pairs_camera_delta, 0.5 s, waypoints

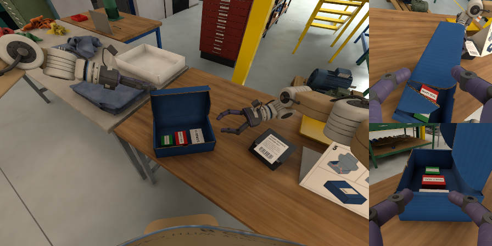R 153 3 595, -96 25 11, -13 -76 63, 44, tips 0 -30 146, 0 31 146. L -119 -124 500, 86 11 49, 42 37 -83, 52, tips 0 35 146, 0 -34 147. Base. Head -6 50. Camera 565, 0 -64 -77

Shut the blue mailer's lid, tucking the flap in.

R: position x=+0 y=+0 z=+1 rotation rx=-0.1 ry=+0.0 rz=+0.0 grip=+1 thumb thumb_x=+0 thumb_y=+1 thumb_z=+0 index index_x=+0 index_y=-1 index_z=+0 | L: position x=+10 y=-3 z=+0 rotation rx=-2.0 ry=-0.6 rz=+0.2 grip=+1 thumb thumb_x=+0 thumb_y=+0 thumb_z=+0 index index_x=+0 index_y=-1 index_z=+0 | base forward=+0 left=+0 turn_left=+0.0
